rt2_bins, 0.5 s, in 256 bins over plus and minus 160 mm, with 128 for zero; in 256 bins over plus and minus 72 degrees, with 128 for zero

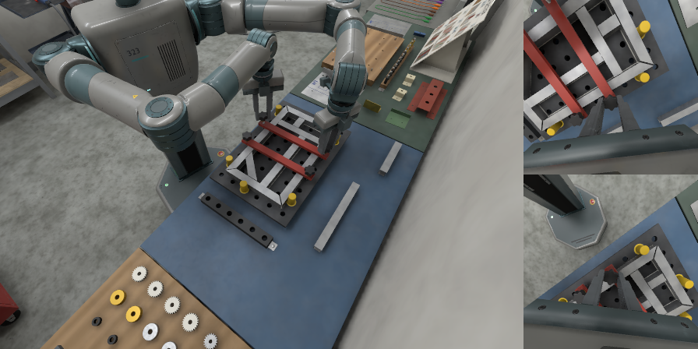R 384 225 116, 0 0 -100, 45 89 0, 30. L 626 303 115, 0 0 -100, 9 100 0, 30. Base. Camera 913 -157 755, -44 30 -85, 60 80 -2

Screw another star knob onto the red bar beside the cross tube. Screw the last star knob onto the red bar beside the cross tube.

0 130 130 119 128 127 129 219 127 128 119 128 128 128 219 128 128 128
